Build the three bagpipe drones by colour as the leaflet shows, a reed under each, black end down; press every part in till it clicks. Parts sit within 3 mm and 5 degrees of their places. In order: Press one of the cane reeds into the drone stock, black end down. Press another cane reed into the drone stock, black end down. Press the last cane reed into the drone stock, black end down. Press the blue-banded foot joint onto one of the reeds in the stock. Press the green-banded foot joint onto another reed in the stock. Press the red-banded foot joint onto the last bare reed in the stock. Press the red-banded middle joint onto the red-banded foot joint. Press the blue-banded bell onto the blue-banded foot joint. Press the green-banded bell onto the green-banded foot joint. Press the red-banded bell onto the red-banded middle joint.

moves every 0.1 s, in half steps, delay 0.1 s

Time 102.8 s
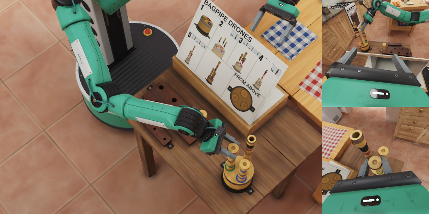C563 R541923416572565477468501405037e429925472 L571894512447542426429526565110e575928621

R498528499503500505500
R498512499502500501500
R498500501500500500500e505504504
R498494501498500499500
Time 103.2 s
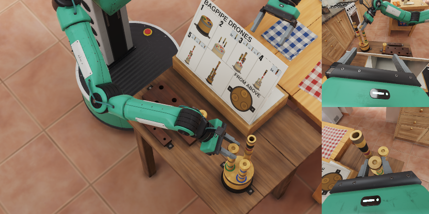C563 R542923416573565477468501405037e429926472 L572894511447542426429526566110e576928621

R498492501
hold
hold
hold
R498492501499500498510
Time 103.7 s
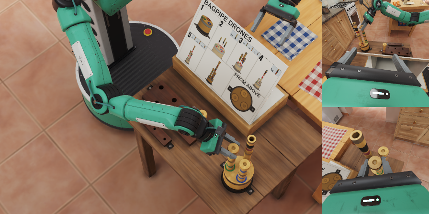C563 R542923416572565477468501405037e429926472 L571894511447542426429526566110e576928621

R498492501499500498509
R497496503500500500500
hold
hold
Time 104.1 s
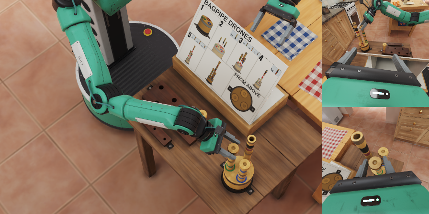C563 R541921416573564476468501405046e429926472 L571894511447542426429526566110e576928621

hold
hold
R495476503
R488456507
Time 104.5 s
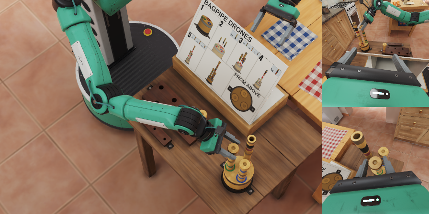C563 R541921416573564477468501405046e429926472 L571894511447542426429526566110e576928621

R458456523
R429474541500500500510
R424500559e436546497
R434522572
